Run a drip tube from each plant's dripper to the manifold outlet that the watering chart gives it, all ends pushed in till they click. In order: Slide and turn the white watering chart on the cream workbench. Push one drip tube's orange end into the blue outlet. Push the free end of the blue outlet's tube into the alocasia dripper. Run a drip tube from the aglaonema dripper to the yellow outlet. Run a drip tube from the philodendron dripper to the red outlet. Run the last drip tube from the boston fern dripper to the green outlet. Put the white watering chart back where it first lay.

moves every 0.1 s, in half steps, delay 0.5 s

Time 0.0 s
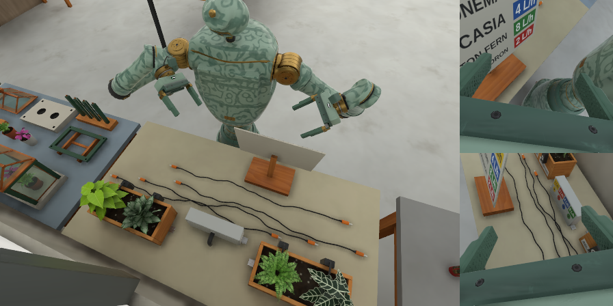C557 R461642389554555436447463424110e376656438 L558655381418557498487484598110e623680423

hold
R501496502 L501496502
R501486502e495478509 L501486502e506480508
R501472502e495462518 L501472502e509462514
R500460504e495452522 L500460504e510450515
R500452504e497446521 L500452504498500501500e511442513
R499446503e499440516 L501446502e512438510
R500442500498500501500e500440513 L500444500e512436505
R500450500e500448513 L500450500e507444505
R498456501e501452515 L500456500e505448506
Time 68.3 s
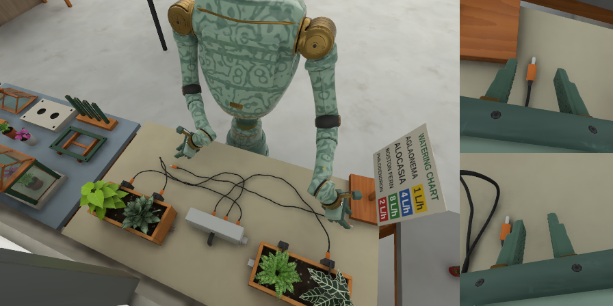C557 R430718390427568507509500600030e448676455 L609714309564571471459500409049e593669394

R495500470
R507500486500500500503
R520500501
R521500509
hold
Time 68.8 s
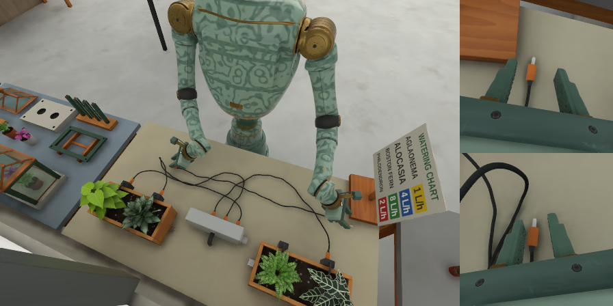C557 R425719379427568507509500600030e445674445 L609714309564571471459500409049e593669394

hold
hold
hold
hold
R501504502499498498495 L506514500499512498483
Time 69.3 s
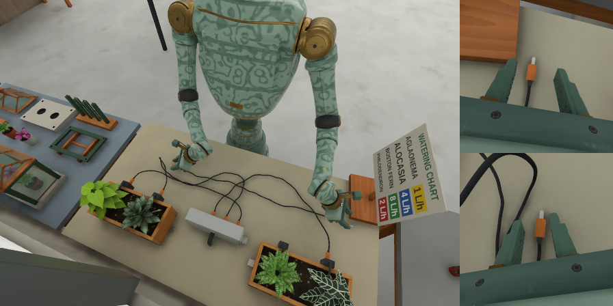C557 R428719377427568507509500600033e447673442 L609714309564571471459500409049e593669394

R499510503 L510528498499522498475
R499514503e488496498 L510532498500522500500
R500514500 L506530500500518500500
R497512499 L504526499
R500512500 L502522499500504500500
R500508500 L500516500
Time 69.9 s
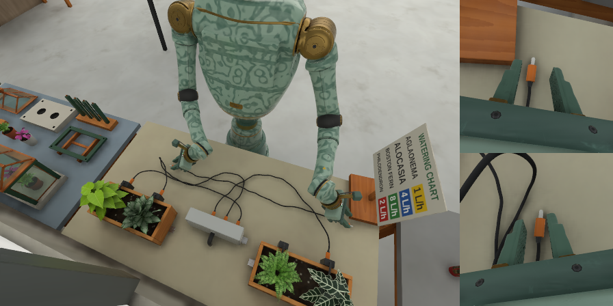C557 R428721378428569506508500600028e447673442 L610717309562571466452500412024e597668396

R500506500 L499512503
L498506501
L500502500
hold
R501500502500500500472 L500498500500500500476
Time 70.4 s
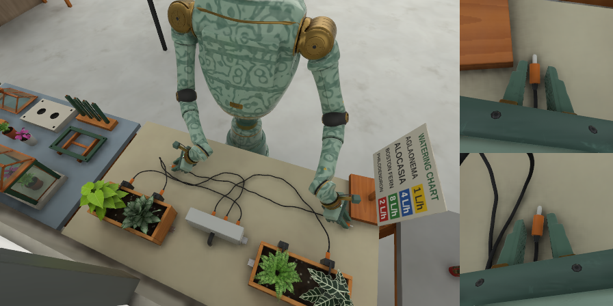C557 R428724378428569506508500600028e446672441 L611723309559571461445501416024e600666396

hold
hold
hold
hold
hold
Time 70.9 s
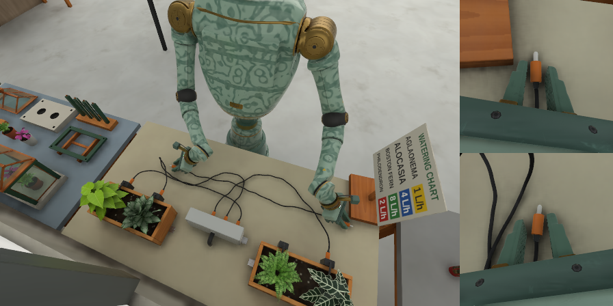C557 R428724377428569506508500600028e445672441 L611724309559571461445500416022e600666396

R506472493500492500500 L491472499500508500500
R513448484500484500500 L481446497500516500500
R521444477500478500500 L471440497500522500500
R529450469500474500500 L458446493500528500500
R534460461500470500500 L450454492499532498500
R539466457500466500500 L445460492500536500500
R541470458500464500500 L443464492500536500500
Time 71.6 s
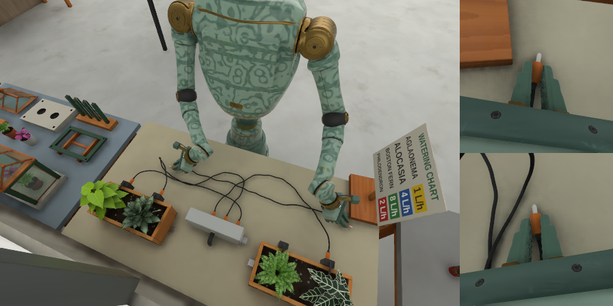C557 R429721376428569503504500600013e445673442 L609720308558571459442500419013e602666398

R543472457500464500500 L441464491500536500500
R543478457500464500500e477486475 L439470492500536500500
R543482457499464498500e474482472 L439474492498538501500
R543488457501464497500 L439480494498538501500
R545492456502464499500 L442484495500538500500
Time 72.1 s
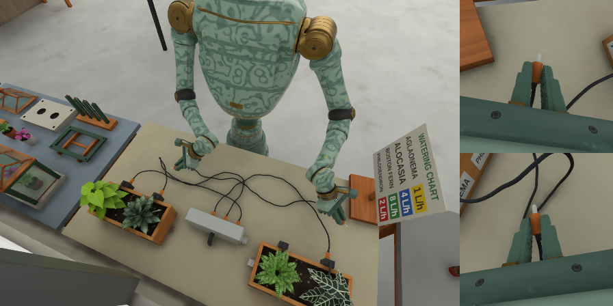C557 R436710368429569486480500598013e444672440 L598709307546571446423501436013e607664399

R544496459500464500500 L441490493501536502500
R544502459499464498500 L439494494501536502500
R543508457499464498500 L438500496500536500500
R543512457499464498500 L438504496500538500500
R546516458501464497500 L440508496499538503500
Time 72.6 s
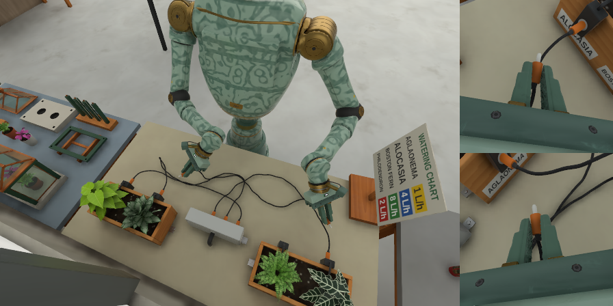C557 R449704355439569462446499584013e438667432 L580701305523571433405501468013e614659397

R546520458501464497500 L440512496499536503500
R544522459499466498500 L442514495500536500500
R538524459499468498500 L443516492500534500500
R526522462501472497500 L454516486501528502500
R513518463501480497500 L464516480501520502500
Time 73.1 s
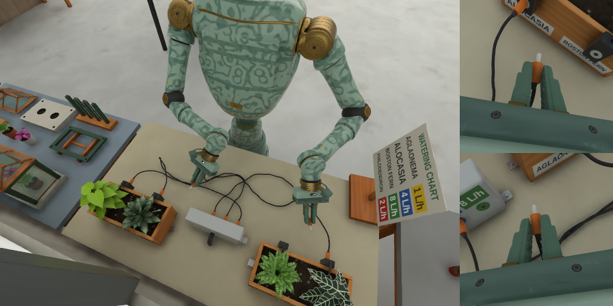C557 R461706343455569444421499562013e435661424 L564701303500571430400501502013e616655392

R500516461499488498500 L474516472500514500500
R492514464499492498500 L481514469498508501500
R492506480 L489508478
R495500493 L498502494500502500500
hold
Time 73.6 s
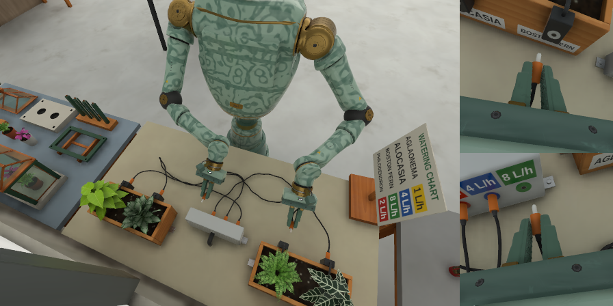C557 R470712333472570434408500539013e435656418 L551705301480571433404501529013e614653386

R501498502
hold
hold
hold
hold
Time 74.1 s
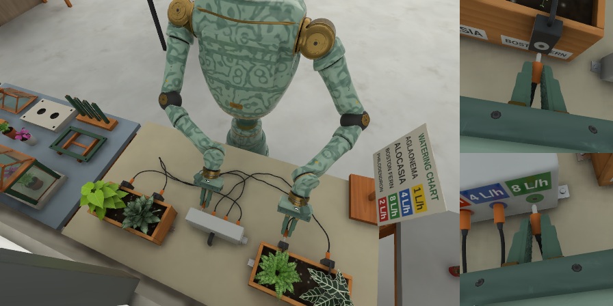C557 R470715326477570433405501533013e436653414 L547708295475571434407501536013e609653382

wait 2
R497502497499500503500 L496498495503500501500
R493502492 L492496490
R493502488 L490496487e486504493
R495500487 L492498486e486506493
R496498489 L495498487e488502492
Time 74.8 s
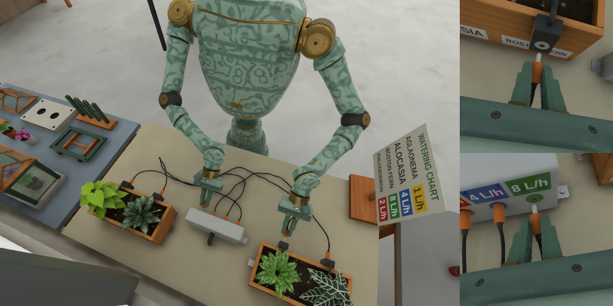C557 R470715326477570433405501533013e436653414 L547708296475571434407501536013e610653382

R495498487 L495498487e490500491
R493500483 L493500483e485500489
R491500478 L491502478e484502487
R490502476 L489504478e482502488
R492504473 L490504474e482502488
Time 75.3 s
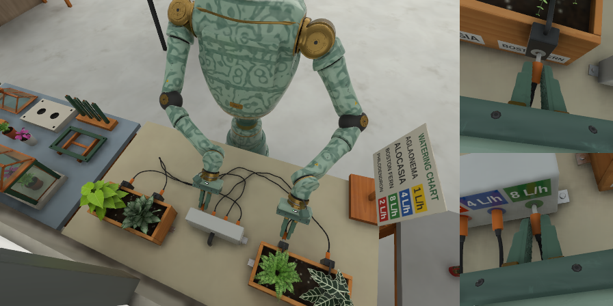C557 R468716324476570432405500533013e438652413 L545708293475572435407500536013e607654380

R492504475 Le486502491
hold
R497502493 L496502495
R501498502 L499498503
R501498504 L500498504
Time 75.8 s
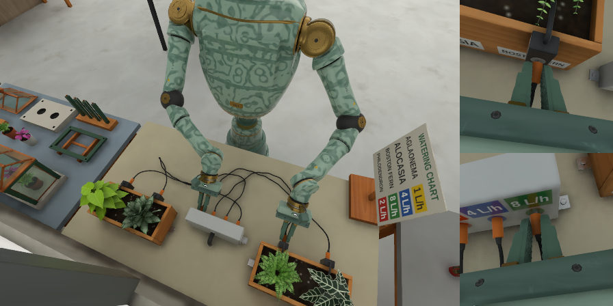C557 R467715322477570433406500533013e439651411 L545708291475572436407500536013e604654378

R501498504 L500498504
hold
hold
R501498504498500501518 L499498503500500500518
hold
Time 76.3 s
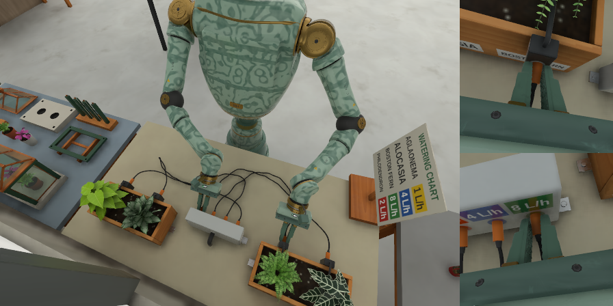C557 R467715321476570433406500533013e438651412 L544708290475572436407500536013e605654378

hold
hold
R500494506 L506488510500496500500
R504484516 L517470528497490499500
R508476525500502500500 L528458538495482498517
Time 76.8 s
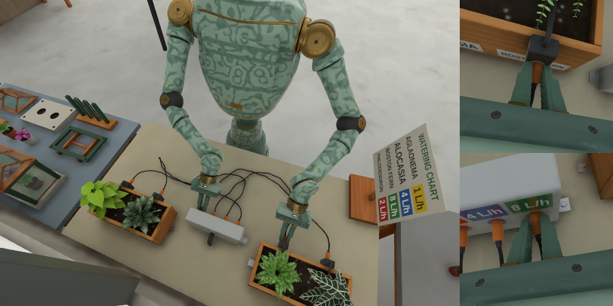C557 R467716321476570432406499533014e439651412 L544708290475572435407500536021e605654378

R509472529 L538462541495476498500
R501472530502502499522e474502510 L546470535494470496510
R493474531502502499500e471500514 L553478531494466496500
R483474533500504500527e469502519 L557482531494464496500
R476472537500504500500 L562482531494464496500
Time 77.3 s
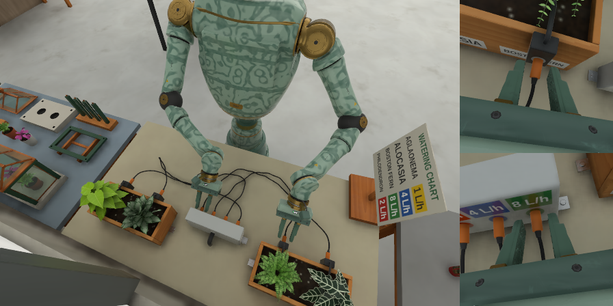C557 R468714323476569432406500533031e437652413 L546705293477572434405500533031e607654380

R470470540500504500500 L563484533491464495500e499522541
R468470538500504500500 L562486531491462495500e494526543
R468474538500504500500 L562488531493462494500
R466474539501504502500 L563490533493462494500
R466476539501506502500 L561492536491464495500
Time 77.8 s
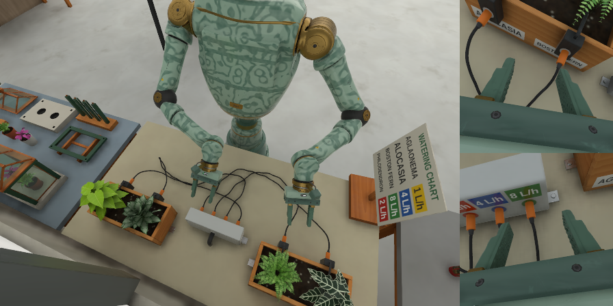C557 R466706332475570433406500535066e428653419 L560696303501568426400505503055e614656392

R464476540500506500500 L563494535491462495500
R465478542 L563496535492462497500
R465480542502504499500 L561498536494462496500
R463484543503506501500 L560500537493462494500
R463486543501506502500 L560504539493462494500
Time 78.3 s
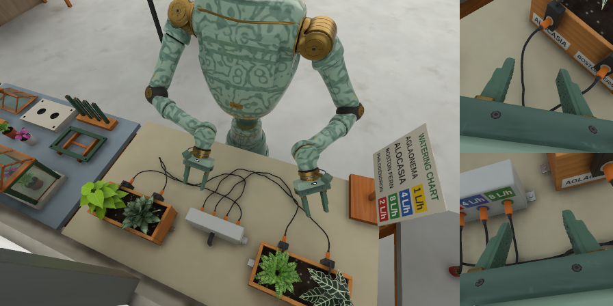C557 R459699341473570434408500538066e419653425 L575693310526562426404508473055e613661400

R463488543500506500500 L560506539491464495500
R461490543 L560508539491464495500
R462492545500504500500 L560510539494462496500
R461494543500506500500 L559514539494462496500
R461498543500506500500 L557514540491464495500
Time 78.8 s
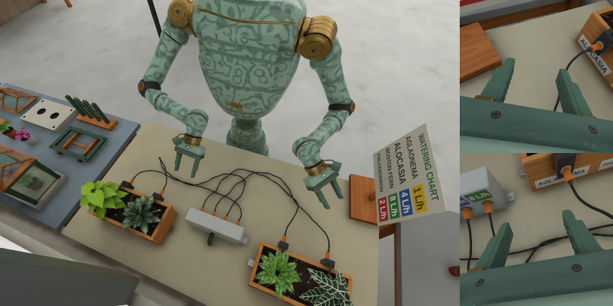C557 R448692354469570436410500543066e409653437 L593691320554554436420508440055e608667412

R464500544501504502500 L557516540491464495500
R462500545501504502500 L557516540494462496500
R462500545502506499500 L557516540494464496500
R470500533 L542514531494472496500
R485500517500502500500 L522508517497486499500
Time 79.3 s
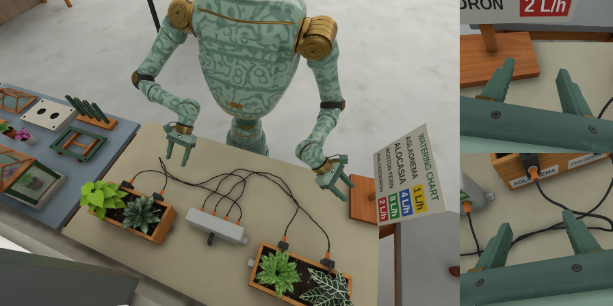C557 R438690366467570437411500547066e400649448 L608694330574548453444505417055e603670419

hold
hold
hold
R500500500
hold
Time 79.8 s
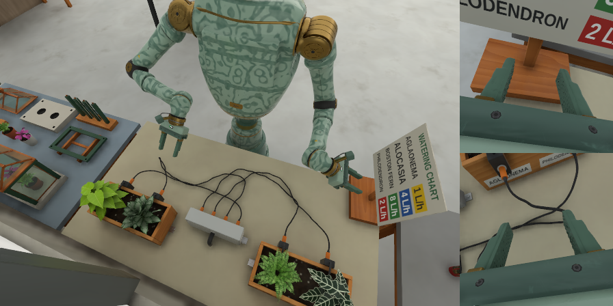C557 R430690376465571438413500550066e395645457 L621697339586542472469500405055e598672422

R500502500
hold
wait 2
L529512491500500500497
L559524481
R500498500 L570530477500502500500
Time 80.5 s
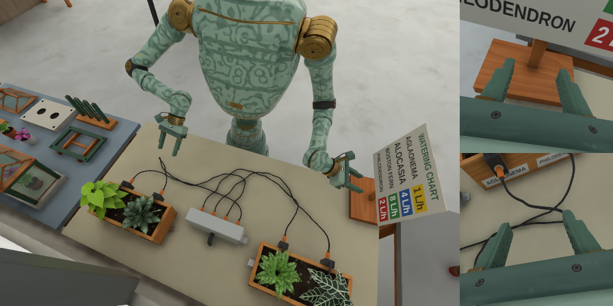C557 R429690376465570438413500550066e395645458 L622698339587543474471500404055e598672422

L565530479500502500496
L556524484
L546520486498502501500
L537518490
L531514492
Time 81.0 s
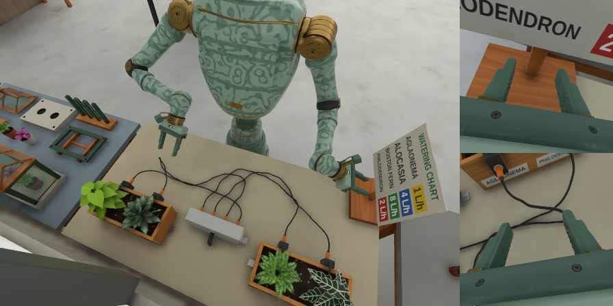C557 R429690376465570438413500550066e394645458 L632702336587542474471500404052e603670419

L517508495
L506502498500500500497
hold
L498498501500500500460
L500500500500500500460
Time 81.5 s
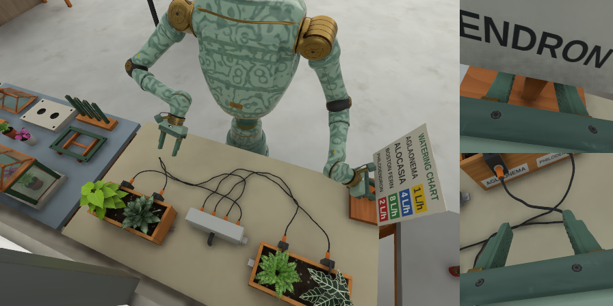C557 R429690376465570438413500550066e394645458 L643707332587542473470500405048e609666416

L500500500500500500476
hold
hold
hold
L496482501496502501500
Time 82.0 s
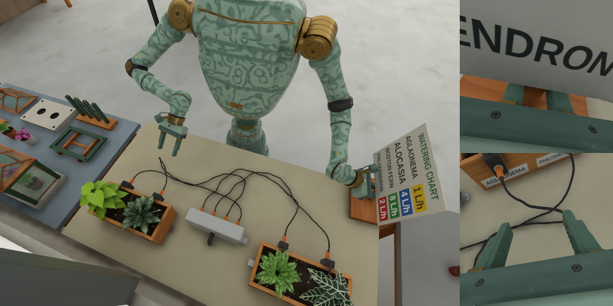C557 R429690376465570438413500550066e394645458 L645708332587542473470501405024e610666415

L491466504496506501500e517490517
L486456508498508501500
L477460511499512498500
L462470517499520498500
L446482521499528498500
L437488527500532500500
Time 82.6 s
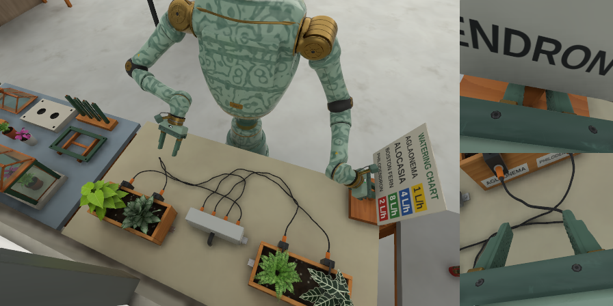C557 R429690376465570438413500550066e394645458 L644707332586542472469501405024e610666416

L434490528499534498500
L429494528499536498500
L427496529500536500500
L428494531502536499500
L430494530500536500500
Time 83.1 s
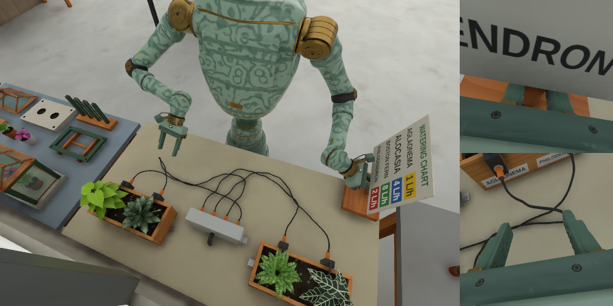C557 R429690376465570438413500550066e394645458 L636699335581542459455500411024e616662425

L430494530500536500500e532464509
L428496531500536500500e529466503
L426496531500536500500e524470501
L426496531500536500500e521474498
L426498531500536500500e519478493
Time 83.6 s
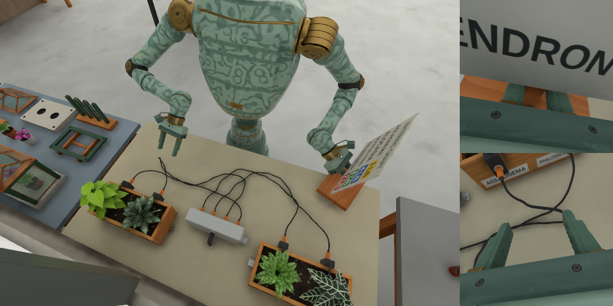C557 R429690376465570438413500550066e394645458 L617698343563542435428500430024e623655435

L425502534500536500500e517480489
L427502533500536500500
L425502534500536500500
L425502534500536500500
L425502534500536500500
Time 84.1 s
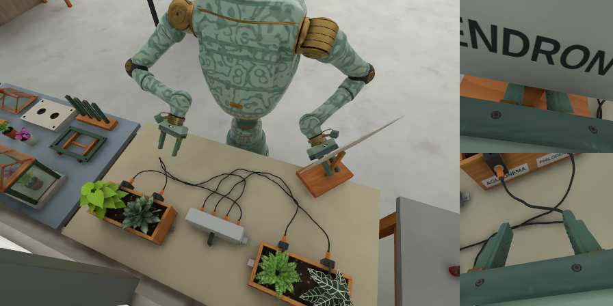C557 R429690376465570438413500550066e394645458 L598697352538542418409500458024e630646437

L426502536500538500500
L424502536500538500500
L424502536500536500500
L425502538501536502500
L425504538501538502500
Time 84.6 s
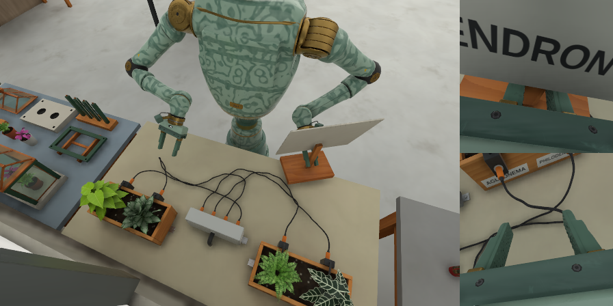C557 R429690376465570438413500550066e394645458 L578699361510542410401500490024e633643434

L429502537500536500500
L456500524498522501500
L484498508
L498498501500502500500
hold
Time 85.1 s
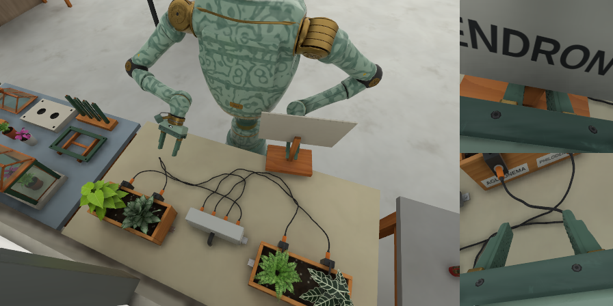C557 R429690376465570438413500550066e394645458 L558700371480543412403500523024e633644430

hold
L498516501
L498534501
L499536498
L498528494
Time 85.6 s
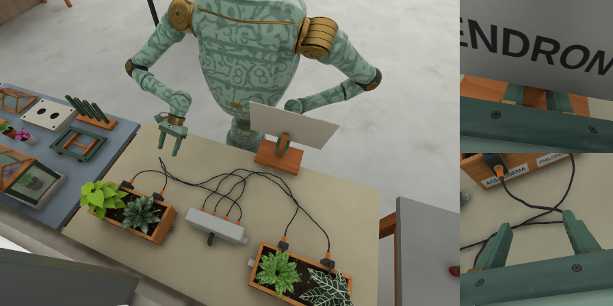C557 R429690376465570438413500550066e394645458 L549700377465542417408500539024e632645427

L491516482
L482508471
L475502458
L473502453
L472502451e483520468
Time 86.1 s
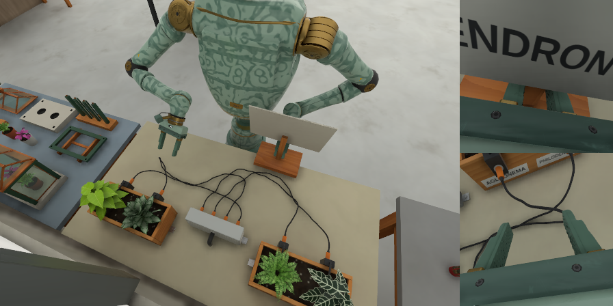C557 R429690376465570438413500550066e394645458 L548707376465542416408500539024e630649428

L475502458
L485502472
hold
hold
hold
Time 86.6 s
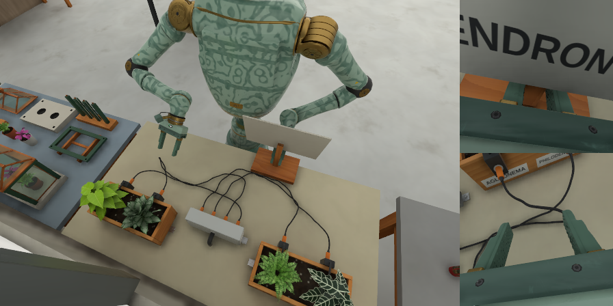C557 R429690376465570438413500550066e394645458 L543708367466543416408502538024e625654423

L499504498501502504526
hold
hold
hold
L506492515
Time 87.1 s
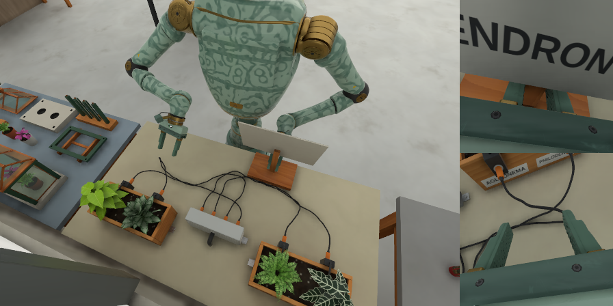C557 R429690376465570438413500550066e394645458 L540709362466543416408502538024e623656421

L515482539
L525472557
L526468561
L525464559498498501516
L526456556
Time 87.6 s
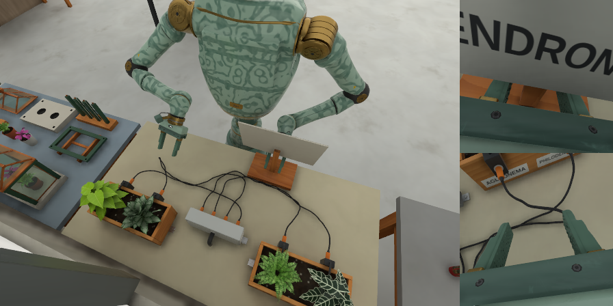C557 R429690376465570438413500550066e394645458 L540709362465543417408501539050e623656420

L526446554500500500500
L521438552
L513450538
L505474517
hold
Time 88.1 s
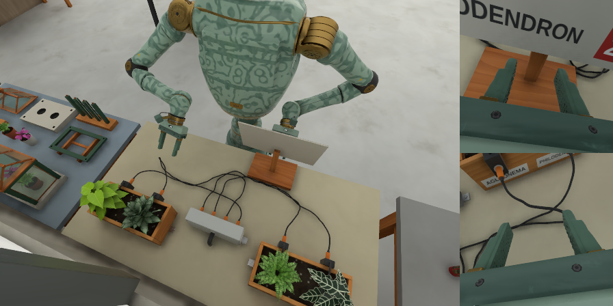C557 R429690376465570438413500550066e394645458 L547701377465542417408500539064e630648427

hold
hold
hold
hold
hold
